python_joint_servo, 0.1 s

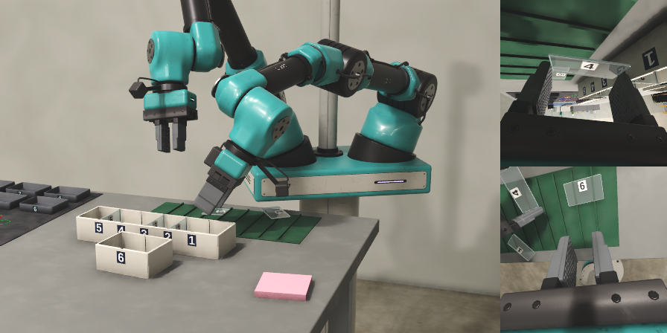R joints 16 16 120 -38 22 -138, 535 -474 135, 35 -3 -94, -46 -87 -15, 22. L joints -43 86 28 13 60 106, 661 -414 52, -3 -55 -84, 93 -32 17, 69. Camera 1993 -559 445, -96 16 -24, 17 99 0
right.servo_j([0.287, 0.271, 2.094, -0.658, 0.387, -2.415])
right.gripper.move(0.022)
left.servo_j([-0.749, 1.496, 0.482, 0.221, 1.042, 1.847])
left.gripper.move(0.069)

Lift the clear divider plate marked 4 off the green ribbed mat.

left.servo_j([-0.733, 1.448, 0.551, 0.269, 1.025, 1.435])
left.gripper.move(0.063)
